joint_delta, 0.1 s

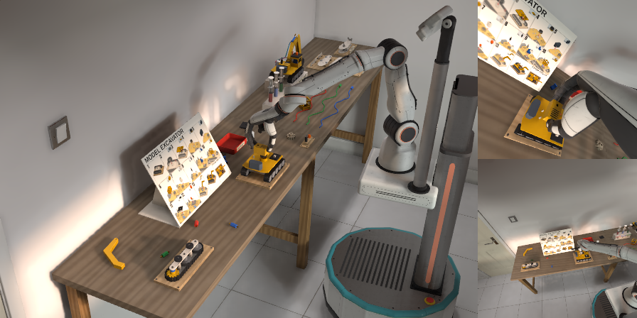R joints -37 9 105 -53 55 55, 582 289 152, 0 -1 -100, 98 -18 0, 49, tips 21 31 176, 34 101 178, 9 102 178, -14 61 79, -31 60 72. Torso joints 426. Base. Camera -134 2365 1447, 31 -79 -53, -93 -37 0

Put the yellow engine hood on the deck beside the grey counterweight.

R500509511515448496485t502519496i499490498m500491498r500500500l501500500 B500500500
